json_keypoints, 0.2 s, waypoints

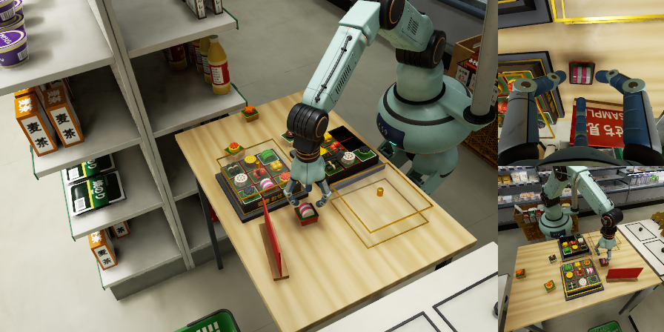R 518 248 84, 0 0 -100, 55 83 0, 52, tips 0 -34 147, 29 17 147, -29 17 146. Base. Camera 914 929 927, -25 -70 -67, -91 41 -10
{"arm": {"points": [518.4, 248.0, 204.1, 498.4, 217.6, 84.3, 538.2, 277.7, 84.0], "thumb": [0.0, -34.2, 146.9], "index": [29.3, 16.9, 147.1], "middle": [-29.5, 17.1, 146.5]}, "base": [0.0, 0.0, 0.000]}

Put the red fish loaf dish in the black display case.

{"arm": {"points": [522.2, 250.5, 197.1, 501.6, 221.3, 77.0, 544.6, 279.3, 77.2], "thumb": [0.0, -35.1, 147.0], "index": [30.2, 17.3, 147.1], "middle": [-29.8, 17.1, 146.4]}, "base": [0.0, 0.1, 0.000]}
